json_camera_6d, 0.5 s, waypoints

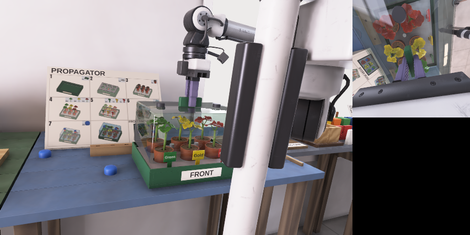R 41 -45 684, -8 98 20, 37 22 -90, 14. Base. Camera 301, 8 -97 -21
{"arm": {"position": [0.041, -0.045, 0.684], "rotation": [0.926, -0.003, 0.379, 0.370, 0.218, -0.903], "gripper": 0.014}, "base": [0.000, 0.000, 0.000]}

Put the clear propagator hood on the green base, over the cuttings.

{"arm": {"position": [0.043, -0.037, 0.684], "rotation": [0.924, -0.011, 0.383, 0.376, 0.211, -0.902], "gripper": 0.000}, "base": [0.000, 0.000, 0.000]}
